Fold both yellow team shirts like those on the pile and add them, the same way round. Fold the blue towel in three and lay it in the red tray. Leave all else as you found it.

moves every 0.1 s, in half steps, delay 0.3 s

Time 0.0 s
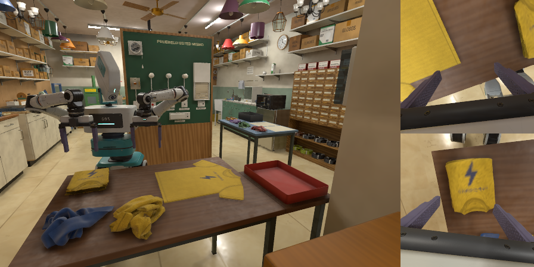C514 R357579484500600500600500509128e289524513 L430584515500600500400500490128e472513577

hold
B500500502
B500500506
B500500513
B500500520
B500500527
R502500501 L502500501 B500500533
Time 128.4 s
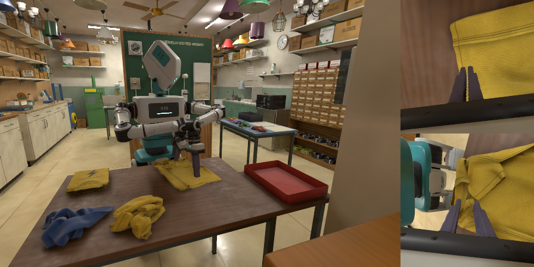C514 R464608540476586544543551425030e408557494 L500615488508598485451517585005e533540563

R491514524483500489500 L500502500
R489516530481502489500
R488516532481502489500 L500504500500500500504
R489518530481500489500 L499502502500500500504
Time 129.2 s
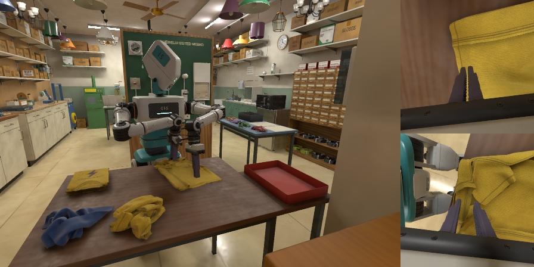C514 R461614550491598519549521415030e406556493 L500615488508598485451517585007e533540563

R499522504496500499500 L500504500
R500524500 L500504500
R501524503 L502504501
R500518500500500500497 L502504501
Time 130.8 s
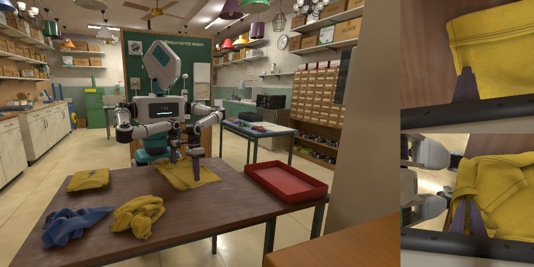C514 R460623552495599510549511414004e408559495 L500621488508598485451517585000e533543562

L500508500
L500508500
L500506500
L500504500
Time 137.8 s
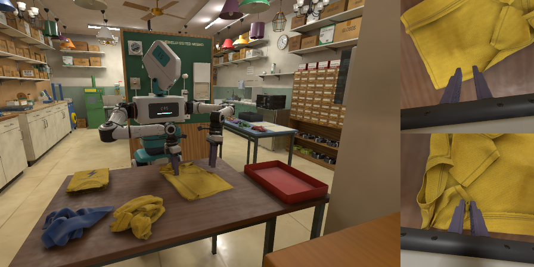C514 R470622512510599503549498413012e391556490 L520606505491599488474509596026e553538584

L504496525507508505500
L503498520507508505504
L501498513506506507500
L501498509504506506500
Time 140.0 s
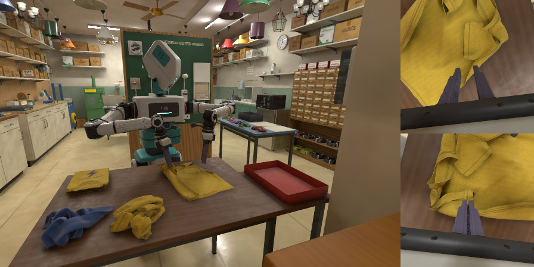C514 R460609507524597510549497413003e370552489 L506606518489599500498500600030e551537582

R448496472507500488500 L450522503500512494500
R456496475507500488500 L456520503501512492500
R468496484506498489500 L469514503501510492500
R479496488506500489500 L480510501500510494500
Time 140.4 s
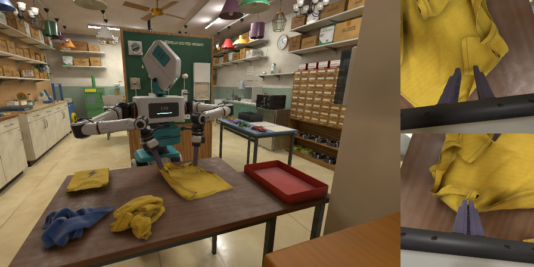C514 R450608501531594515549497413003e357552492 L495610518494600500505500600030e548538577

R489500494
hold
L500500500
hold
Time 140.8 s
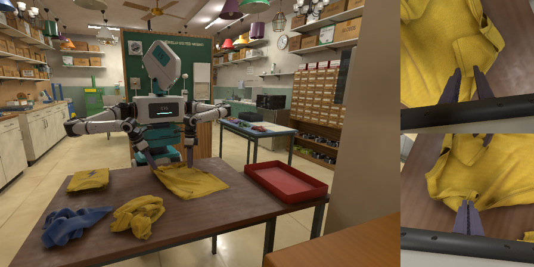C514 R443607497539590519549498413003e344552498 L489613519500600501513499599030e543539571

hold
hold
hold
hold
L493502497
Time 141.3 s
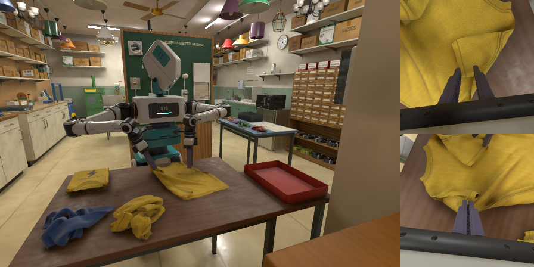C514 R443607497539590519549498413003e344552498 L489613519499600501513499599030e543539571

L484506492498498499500
L473510486
L468512484500496500503
L473514488
L480514490500498500500
L489518494500498500500
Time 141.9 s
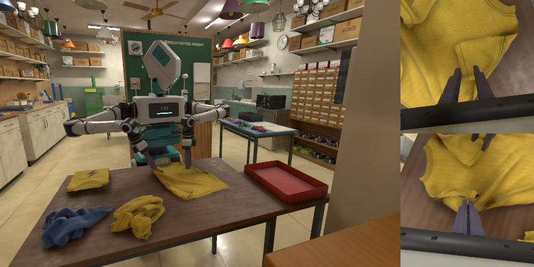C514 R444607497539590519549498413003e344552498 L486615517500600500512500599030e540540569

L496520499e495506496
L500524500e500502500
L500524500e500506500
L500520500e498514499
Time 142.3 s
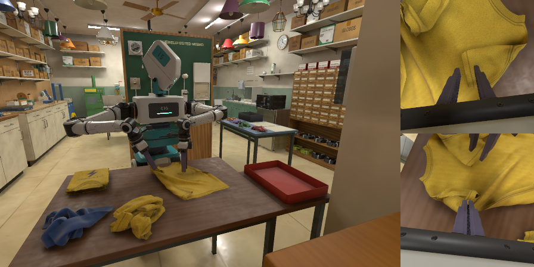C514 R443607497539590519549498413003e344552498 L481619515500600501509499600033e536542565

L500514500e498512499
Le500500500
L500502500500500500490
L499502502500500500490
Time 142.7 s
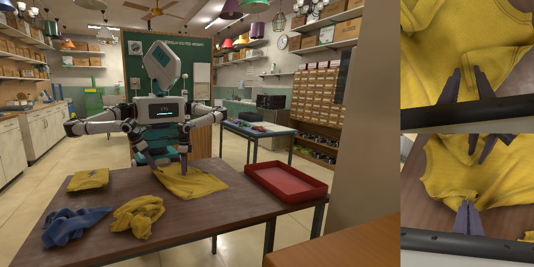C514 R443607497539590519549498413003e344552498 L481623515500600501509499600033e536544565

L499502502500500500490
L501502503500500500496
L500502504500500500490
L502502507500500500490
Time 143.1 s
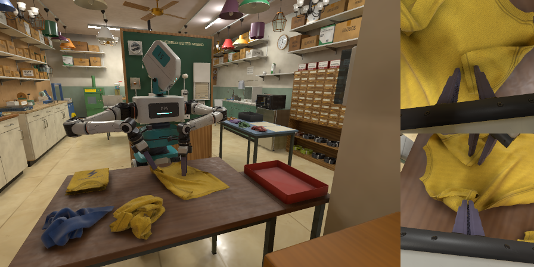C514 R443607497539590519549498413003e344552498 L481624515500600501509499600023e536544565

L501502509500500500490
L501502509
L502500507500500500493
L502500507500500500494
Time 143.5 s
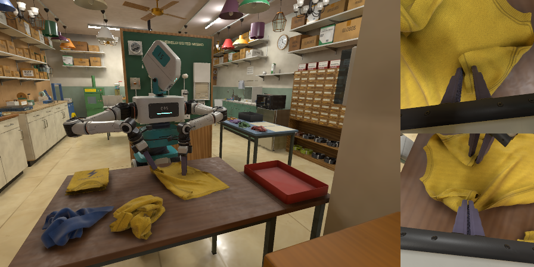C514 R443607497539590519549498413003e344552498 L481624516500600501509499600019e537544566

L502502507500500500495
hold
hold
hold
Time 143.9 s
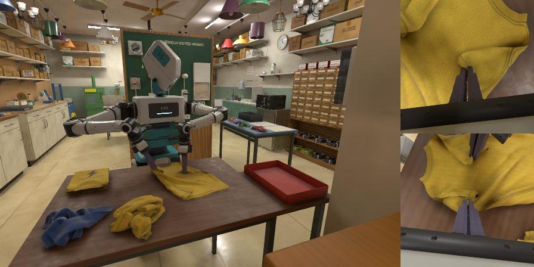C514 R443607497539590519549498413003e344552498 L482623517500600500510500600004e538544566

hold
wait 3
L503494503499498502500
L507486505500496504500
L511476506500496506500
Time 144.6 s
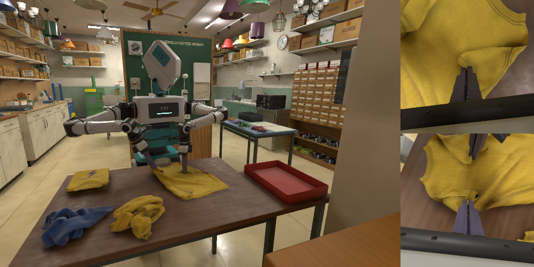C514 R443607497539590519549498413003e344552498 L482624518500600501509499600003e538544566

L516466508500498506500
L518462509500498506500
L516466508502496507500
L512472507502496505500
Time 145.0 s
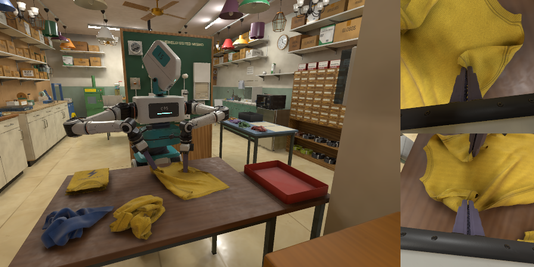C514 R444607497539590519549498413003e344552498 L484620519496600500507500600003e542542570

L509480505500498504500
L506490502
hold
L500500500500498500500
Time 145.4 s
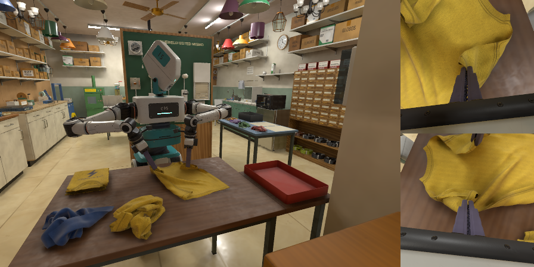C514 R443607497539590519549498413003e344552498 L487613521492600501505500600003e545540574

hold
hold
R498500499 L507496505499506497500
R496502499 L515492510500512496500
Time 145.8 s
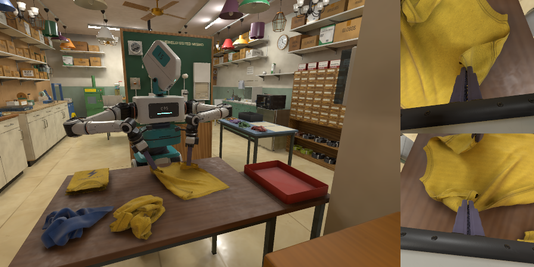C514 R443607497539590519549498413003e344552498 L487612521491600501504500600003e546540574

R494504498 L525484518500516494500
R493504497 L531478526500516494500
R491506496 L537476533500516496500
R491506496 L541478534500514496500
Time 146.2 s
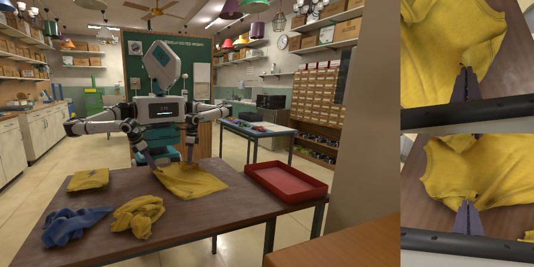C514 R443607497539590519549498413003e343552498 L489611523493600501510500600003e547538576

R491508496 L541482533500514494500e523480536
R489508496 L539488532500516494500
R489510496 L537498531500514496500
R489512494 L538508529501512498500
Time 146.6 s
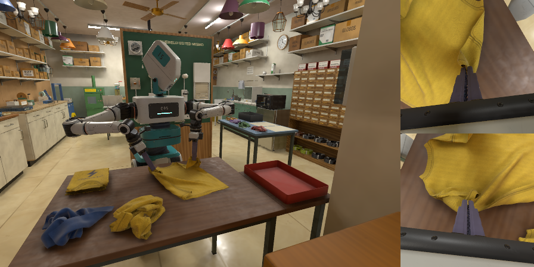C514 R441608496539590519549498413003e341552499 L498606530497600500521500598003e552535584

R488514493 L538516529502512501500
R484516492 L539522532500512500500
R484516492 L541526533500512500500
R485518490 L541528533501512498500
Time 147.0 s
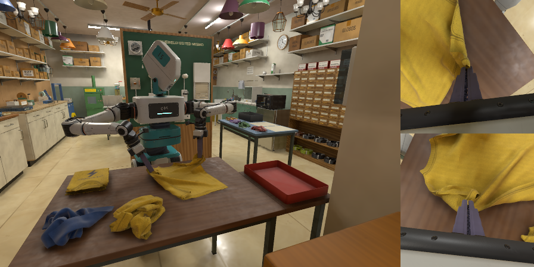C514 R439611495539590519549498413003e339552501 L506606536500600500531500595003e557536593

R485518490 L540530530501512498500
R486518491 L536530529500510500500
R488516491 L533528525500510500500
R488514493 L528524521501512498500
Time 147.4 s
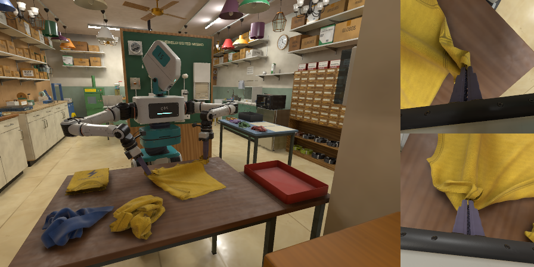C514 R435615493539590519549498413003e337553502 L515612543500600500539500592003e561539603

R489510494 L522518517501512498500
R490506492 L515512510501510498500
L511506506
R493502495499500502500
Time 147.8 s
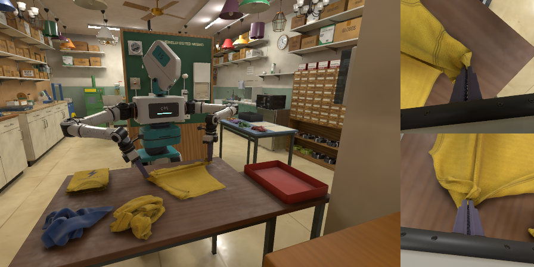C514 R434618492539590520549498413003e336553503 L521617548499600500548501588003e563541611

hold
hold
hold
hold
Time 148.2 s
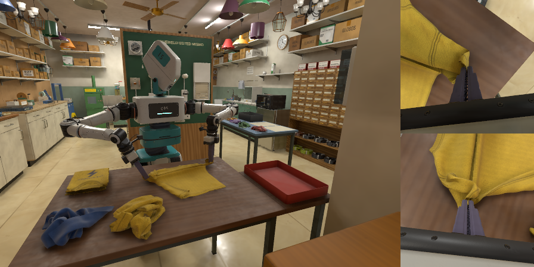C514 R433618492540590520549498413003e336553504 L522618549499600499551501586003e563541612

hold
R493502502 L502504505
R491506507 L498506510
R489510513 L494510515
R487512517 L494512517e501496503
R489512513 L494512515
R490508509499500502511 L496508509503498499510
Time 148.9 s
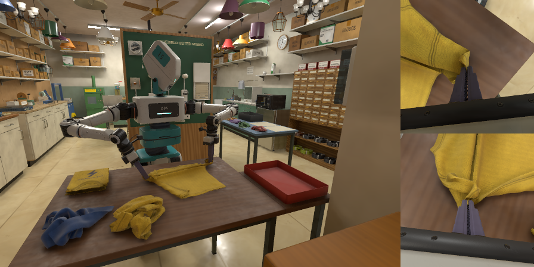C514 R433619493540590520550498413003e335553504 L521619550499600499551501586003e563542612

R492504504 L500504506503498499507
R494502500
hold
R500498500499500502513 L502500501501500498510
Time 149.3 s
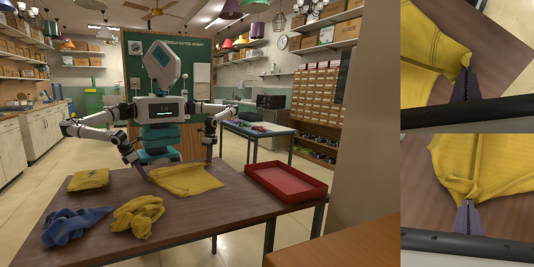C514 R431621497540590520550498413003e333553505 L519622552499600500551501586003e563542612

R500498500
R500498500500500500513 L500498500500500500520
R498496499 L502496501
R496494499 L504494500
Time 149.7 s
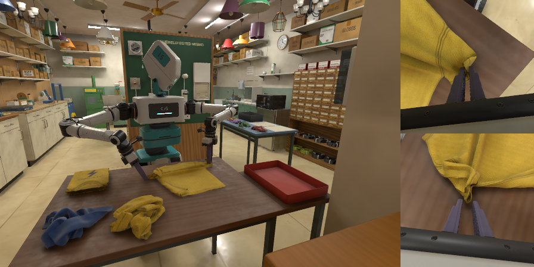C514 R431621496539590520549498413027e333553505 L519622553500600500551500586011e563542612

R492484499 L506482500
R486470497 L507468503500500500503
R481456495 L511454504
R479448494 L513448505
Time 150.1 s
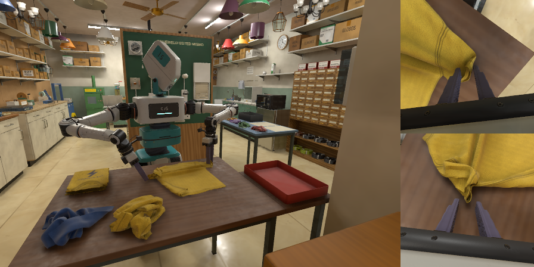C514 R430621496539590520549498413040e333553506 L520621553500600500551500586030e563541613

R483454494 L511454504
R487466495 L507466503
R492484499500500500500 L504482501
L502494501500500500503
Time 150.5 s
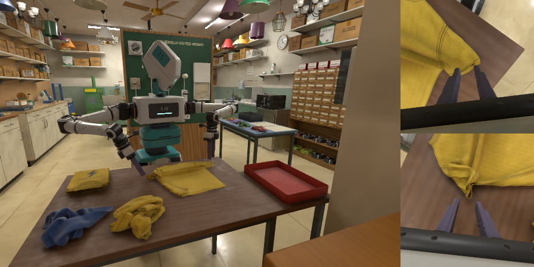C514 R426610495539590519549497413040e329549508 L522611553500600500551500586033e563537617

R500500500
hold
hold
hold
